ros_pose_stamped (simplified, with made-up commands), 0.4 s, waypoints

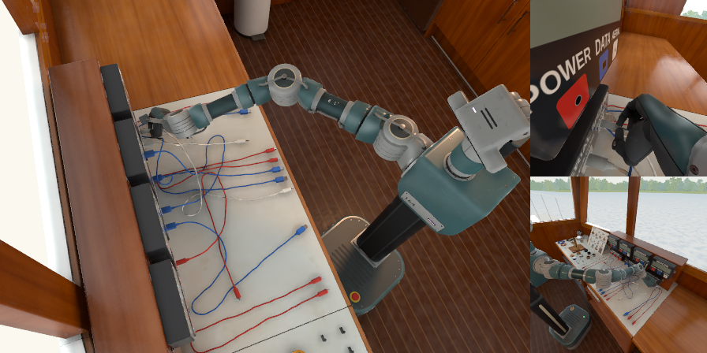R 501 -753 879, 43 -21 -88, -43 -90 1, 0, tips 16 38 105, 19 53 107, 6 44 65, -9 41 57, -21 40 52. Base. Camera 745 -8 1985, -35 -30 -89, -76 64 8
pose: {position: {x: 0.5014, y: -0.7533, z: 0.8786}, orientation: {x: 0.945, y: -0.212, z: 0.240, w: 0.059}}
gripper: {position: 0.0000}
thumb: {thumb_x: 0.0156, thumb_y: 0.0377, thumb_z: 0.1052}
index: {index_x: 0.0190, index_y: 0.0529, index_z: 0.1075}
middle: {middle_x: 0.0064, middle_y: 0.0436, middle_z: 0.0646}
ring: {ring_x: -0.0095, ring_y: 0.0411, ring_z: 0.0572}
little: {little_x: -0.0212, little_y: 0.0400, little_z: 0.0522}
base: {forward: 0.0000, left: 0.0000, turn_left: 0.000}

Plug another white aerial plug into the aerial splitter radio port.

pose: {position: {x: 0.4958, y: -0.7509, z: 0.8818}, orientation: {x: 0.945, y: -0.212, z: 0.240, w: 0.058}}
gripper: {position: 0.0111}
thumb: {thumb_x: 0.0171, thumb_y: 0.0271, thumb_z: 0.1072}
index: {index_x: 0.0170, index_y: 0.0665, index_z: 0.1073}
middle: {middle_x: 0.0064, middle_y: 0.0436, middle_z: 0.0738}
ring: {ring_x: -0.0096, ring_y: 0.0401, ring_z: 0.0656}
little: {little_x: -0.0212, little_y: 0.0390, little_z: 0.0586}
base: {forward: 0.0009, left: -0.0003, turn_left: 0.005}
